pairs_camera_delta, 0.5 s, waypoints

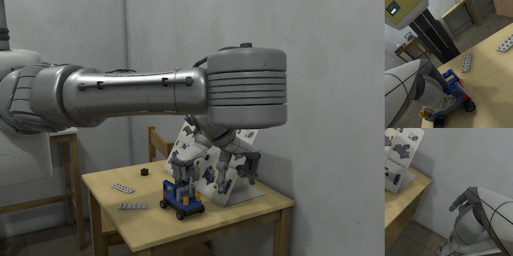R 112 140 939, -4 94 33, 88 -12 45, 56, tips 11 2 134, 16 100 136, 7 47 80, -11 43 71. L -33 191 1238, -7 98 20, 78 -7 62, 0, tips 17 -43 134, 18 -59 135, 7 -49 68, -11 -47 60. Base. Camera 566, 0 -97 -25

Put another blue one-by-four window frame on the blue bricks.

R: position x=+0 y=+0 z=+0 grip=-1 thumb thumb_x=+0 thumb_y=+0 thumb_z=+0 middle middle_x=+0 middle_y=+0 middle_z=+0 ring ring_x=+0 ring_y=+0 ring_z=+0 | L: position x=+0 y=-29 z=-8 grip=+15 thumb thumb_x=-2 thumb_y=+15 thumb_z=+1 index index_x=-1 index_y=-13 index_z=+0 middle middle_x=+0 middle_y=+2 middle_z=+8 ring ring_x=+0 ring_y=+3 ring_z=+8 | base forward=+0 left=+0 turn_left=+0.0
